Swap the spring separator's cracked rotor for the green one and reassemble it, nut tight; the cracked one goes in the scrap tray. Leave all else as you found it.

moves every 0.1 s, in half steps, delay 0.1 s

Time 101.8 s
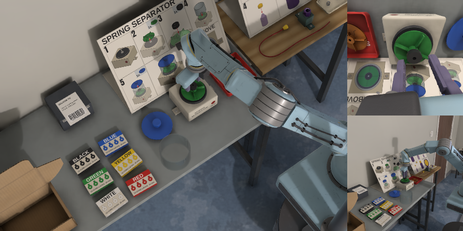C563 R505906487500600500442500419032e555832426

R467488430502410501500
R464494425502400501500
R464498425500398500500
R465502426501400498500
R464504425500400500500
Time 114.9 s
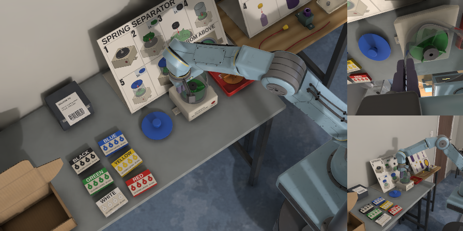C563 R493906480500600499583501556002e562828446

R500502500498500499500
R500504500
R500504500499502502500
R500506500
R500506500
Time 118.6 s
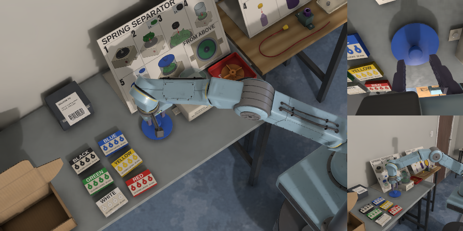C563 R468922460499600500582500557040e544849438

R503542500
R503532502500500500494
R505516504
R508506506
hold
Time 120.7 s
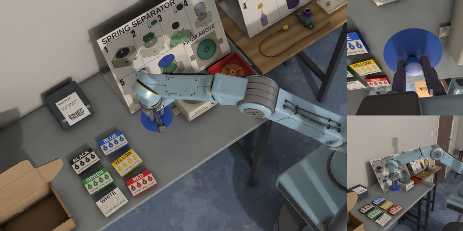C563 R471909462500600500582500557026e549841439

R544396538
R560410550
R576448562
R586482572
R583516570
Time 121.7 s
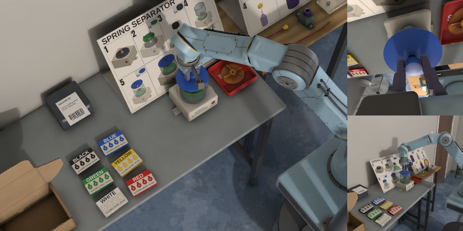C563 R500896486500600500582500557026e569822447

R500500500
hold
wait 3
R500502500
R500506500
R500508500
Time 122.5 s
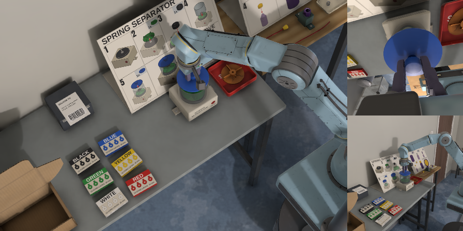C563 R500897486500600500582500557026e569823447

R500510500
R500510500
R500510500
R500510500
R500508500
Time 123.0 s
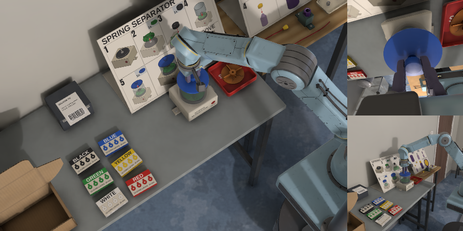C563 R500899486500600500582500557026e568823448

R502504501502500501500
hold
R500502503
hold
R500500500500500500500
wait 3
R500500500500500500514
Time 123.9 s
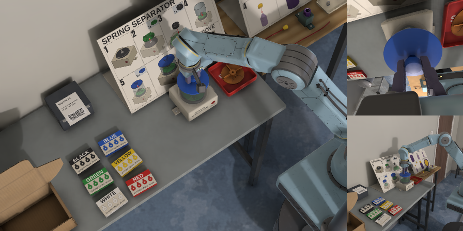C563 R500900485499600500582501557026e569823448

hold
hold
hold
R499492502
R496474499
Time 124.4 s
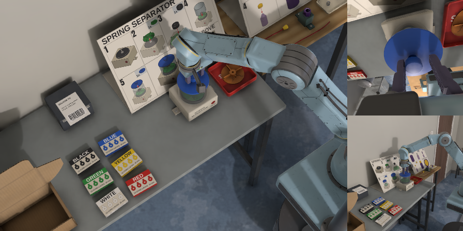C563 R500900485500600500582501557040e569823448

R499452492501500498532
R517438478
R540436463
R563438450
R574446438
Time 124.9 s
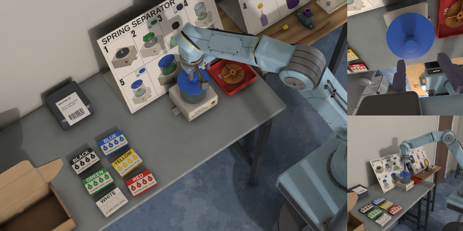C563 R506886480500600500582500557067e579814441

R576460435
R568478443
R545500464
R524514481
R509512492
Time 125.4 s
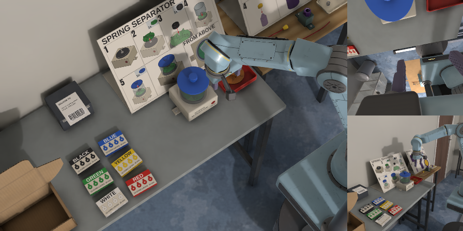C563 R522879466500600500582500557072e594805434

hold
hold
hold
hold
hold
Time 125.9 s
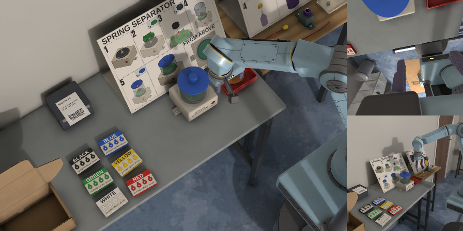C563 R522880465500600500582500557072e594805434

hold
hold
hold
hold
hold
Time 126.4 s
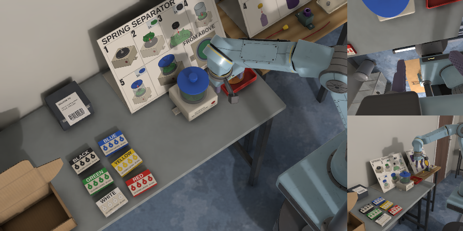C563 R522880466500600500582500557072e594805434

done
